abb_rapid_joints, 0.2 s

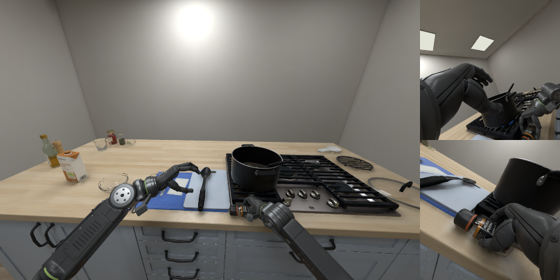R joints 34 30 -35 99 -156 57 -138, 623 -132 26, 27 29 -92, 96 1 29, 36, tips 14 16 104, 17 65 105, 3 64 105, -11 64 102, -23 64 92. L joints 35 40 -24 109 111 -34 -29, 533 79 249, 24 -86 -45, -43 32 -84, 51, tips 12 -7 105, 18 -71 106, 3 -71 105, -10 -72 102, -23 -73 92. Torso joints 743. Camera 146 5 543, 93 5 -36, 5 -100 0
T_ROB_R: MoveAbsJ [34.3,30.1,-35.1,99.0,-155.6,56.7,-137.7], vmax, fine, tool0;
T_ROB_R: g_MoveTo 35.6;
T_ROB_R: Set_thumb [13.7,16.1,104.4];
T_ROB_R: Set_index [17.0,64.5,105.2];
T_ROB_R: Set_middle [3.4,64.0,105.1];
T_ROB_R: Set_ring [-11.0,63.7,102.3];
T_ROB_R: Set_little [-23.0,63.9,91.5];
T_ROB_L: MoveAbsJ [35.4,39.9,-23.8,109.2,110.8,-33.5,-28.8], vmax, fine, tool0;
T_ROB_L: g_MoveTo 51.4;
T_ROB_L: Set_thumb [12.1,-7.2,104.5];
T_ROB_L: Set_index [17.7,-70.9,105.8];
T_ROB_L: Set_middle [3.4,-71.4,105.4];
T_ROB_L: Set_ring [-10.5,-72.1,102.2];
T_ROB_L: Set_little [-22.7,-73.5,91.7];
Set_torso [743.3];

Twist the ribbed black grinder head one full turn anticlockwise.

T_ROB_R: MoveAbsJ [33.2,31.2,-33.5,100.5,-153.7,55.0,-136.9], vmax, fine, tool0;
T_ROB_R: g_MoveTo 21.1;
T_ROB_R: Set_thumb [16.6,53.2,89.2];
T_ROB_R: Set_index [16.7,42.9,99.4];
T_ROB_R: Set_middle [3.2,52.7,102.1];
T_ROB_R: Set_ring [-10.6,58.4,101.5];
T_ROB_R: Set_little [-23.2,62.0,91.6];
T_ROB_L: MoveAbsJ [36.4,37.5,-23.9,106.7,111.8,-36.9,-33.7], vmax, fine, tool0;
T_ROB_L: g_MoveTo 51.6;
T_ROB_L: Set_thumb [12.2,-6.9,104.5];
T_ROB_L: Set_index [17.7,-71.1,105.8];
T_ROB_L: Set_middle [3.4,-72.1,105.3];
T_ROB_L: Set_ring [-10.5,-71.9,102.2];
T_ROB_L: Set_little [-22.7,-73.3,91.8];
